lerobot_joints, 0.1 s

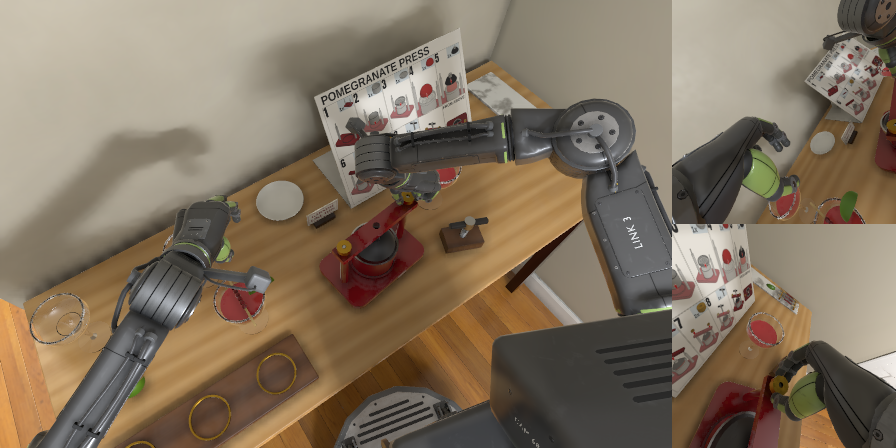R joints 112 7 -119 82 97 -100 148, 506 -96 193, 0 1 -100, 14 -99 -1, 21, tips 15 27 124, 24 64 125, 7 63 125, -10 43 56, -22 42 51. L joints 111 79 -94 126 73 -53 36, 471 262 307, 30 -10 -95, -89 32 -31, 44, tips 15 -18 124, 24 -77 125, 7 -76 125, -10 -41 66, -21 -40 59. Torso joints 458. Base. Camera 96 190 915, 48 -15 -87, -33 -94 -2
{"right_j1.pos": 111.9, "right_j2.pos": 7.1, "right_j3.pos": -118.9, "right_j4.pos": 81.9, "right_j5.pos": 97.3, "right_j6.pos": -100.0, "right_j7.pos": 148.1, "right_grip.pos": 22, "right_thumb_x.pos": 14.8, "right_thumb_y.pos": 27.1, "right_thumb_z.pos": 124.0, "right_index_x.pos": 23.5, "right_index_y.pos": 63.9, "right_index_z.pos": 125.3, "right_middle_x.pos": 6.7, "right_middle_y.pos": 62.8, "right_middle_z.pos": 125.4, "right_ring_x.pos": -10.0, "right_ring_y.pos": 42.7, "right_ring_z.pos": 55.9, "right_little_x.pos": -21.7, "right_little_y.pos": 41.9, "right_little_z.pos": 50.6, "left_j1.pos": 110.7, "left_j2.pos": 79.1, "left_j3.pos": -94.3, "left_j4.pos": 125.9, "left_j5.pos": 73.1, "left_j6.pos": -52.6, "left_j7.pos": 35.9, "left_grip.pos": 46, "left_thumb_x.pos": 15.0, "left_thumb_y.pos": -17.7, "left_thumb_z.pos": 124.2, "left_index_x.pos": 24.1, "left_index_y.pos": -76.5, "left_index_z.pos": 125.1, "left_middle_x.pos": 6.7, "left_middle_y.pos": -76.5, "left_middle_z.pos": 124.9, "left_ring_x.pos": -9.9, "left_ring_y.pos": -40.5, "left_ring_z.pos": 66.0, "left_little_x.pos": -21.1, "left_little_y.pos": -39.5, "left_little_z.pos": 59.5, "t1.pos": 457.9, "forward.pos": 0.0, "left.pos": 0.0, "turn_left.pos": 0.0}

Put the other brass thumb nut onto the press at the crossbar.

{"right_j1.pos": 111.5, "right_j2.pos": 6.7, "right_j3.pos": -118.9, "right_j4.pos": 81.2, "right_j5.pos": 97.7, "right_j6.pos": -100.2, "right_j7.pos": 148.1, "right_grip.pos": 7, "right_thumb_x.pos": 19.4, "right_thumb_y.pos": 52.3, "right_thumb_z.pos": 115.5, "right_index_x.pos": 21.5, "right_index_y.pos": 50.4, "right_index_z.pos": 120.7, "right_middle_x.pos": 6.0, "right_middle_y.pos": 50.3, "right_middle_z.pos": 120.3, "right_ring_x.pos": -10.2, "right_ring_y.pos": 42.9, "right_ring_z.pos": 55.6, "right_little_x.pos": -21.4, "right_little_y.pos": 41.9, "right_little_z.pos": 50.5, "left_j1.pos": 110.7, "left_j2.pos": 79.1, "left_j3.pos": -94.4, "left_j4.pos": 125.9, "left_j5.pos": 73.1, "left_j6.pos": -52.6, "left_j7.pos": 35.8, "left_grip.pos": 46, "left_thumb_x.pos": 15.1, "left_thumb_y.pos": -17.7, "left_thumb_z.pos": 124.3, "left_index_x.pos": 24.1, "left_index_y.pos": -76.6, "left_index_z.pos": 125.1, "left_middle_x.pos": 6.7, "left_middle_y.pos": -76.5, "left_middle_z.pos": 124.9, "left_ring_x.pos": -9.9, "left_ring_y.pos": -40.4, "left_ring_z.pos": 65.6, "left_little_x.pos": -20.8, "left_little_y.pos": -39.6, "left_little_z.pos": 59.5, "t1.pos": 457.8, "forward.pos": 0.1, "left.pos": 0.0, "turn_left.pos": 0.0}
